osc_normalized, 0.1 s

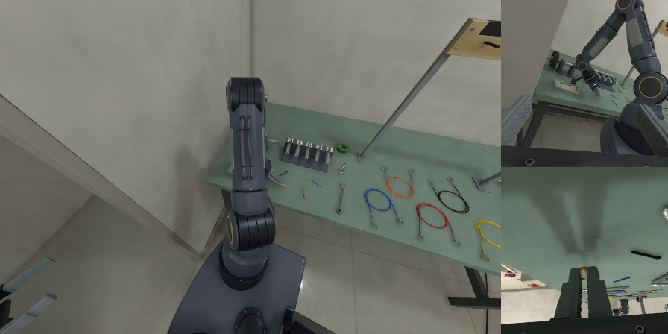R 68 -510 830, -76 -7 -64, 9 -100 0, 6. L 407 90 1082, -25 -97 -7, -91 21 35, 110. Camera 3 -69 1509, 25 -55 -80, -91 -41 0

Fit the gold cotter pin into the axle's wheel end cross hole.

[0.048, -0.029, 0.126, -0.060, -0.028, -0.028, 0.94, 0.000, 0.000, 0.000, 0.000, 0.000, 0.000, -1.00]
